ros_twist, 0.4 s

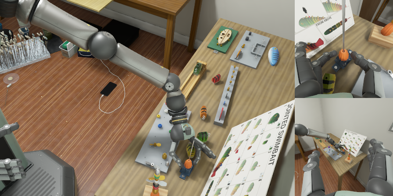R 478 -99 414, 55 83 -7, 83 -54 16, 126, tips 0 -75 145, 23 74 147, 0 74 147, -23 74 147. L 778 324 51, 62 -54 -56, -69 -72 -6, 35, tips 0 27 145, 23 -95 135, 0 -26 146, -23 -95 135. Base. Camera 971 -262 1075, -37 55 -75, 82 57 3

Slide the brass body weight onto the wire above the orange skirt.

right_twist: {linear: {x: -0.001, y: 0.001, z: 0.000}, angular: {x: 0.00, y: 0.00, z: 0.00}}
right_gripper: {position: 0.126}
right_thumb: {thumb_x: 0.000, thumb_y: 0.000, thumb_z: 0.000}
right_index: {index_x: 0.000, index_y: 0.000, index_z: 0.000}
right_middle: {middle_x: 0.000, middle_y: 0.000, middle_z: 0.000}
right_ring: {ring_x: 0.000, ring_y: 0.000, ring_z: 0.000}
left_twist: {linear: {x: -0.071, y: 0.068, z: 0.077}, angular: {x: 0.00, y: 0.01, z: 0.15}}
left_gripper: {position: 0.036}
left_thumb: {thumb_x: 0.000, thumb_y: 0.000, thumb_z: 0.000}
left_index: {index_x: 0.000, index_y: -0.006, index_z: -0.004}
left_middle: {middle_x: 0.000, middle_y: 0.000, middle_z: 0.000}
left_ring: {ring_x: 0.000, ring_y: -0.008, ring_z: -0.007}
cmd_vel: {linear: {x: 0.000, y: 0.000}, angular: {z: 0.000}}
